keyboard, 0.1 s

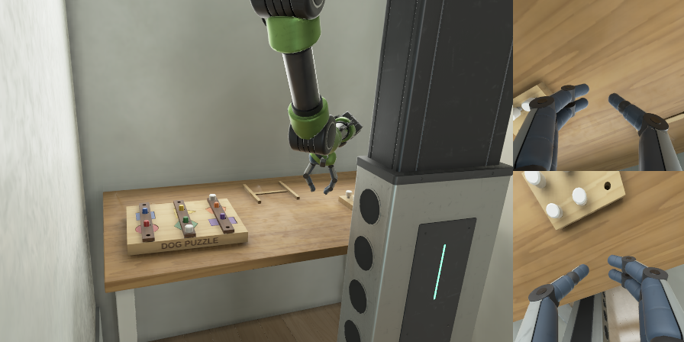R 441 460 1262, 0 100 0, 100 0 2, 27, tips 0 -22 145, 12 21 146, -12 22 146. L 237 486 1333, 0 100 0, -97 0 24, 28, tips 0 23 145, 12 -22 147, -12 -22 147. Base. Camera 563, 1 31 95, 100 -4 0

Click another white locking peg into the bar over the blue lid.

R> d1 L> d1 B 3 -27 0.0
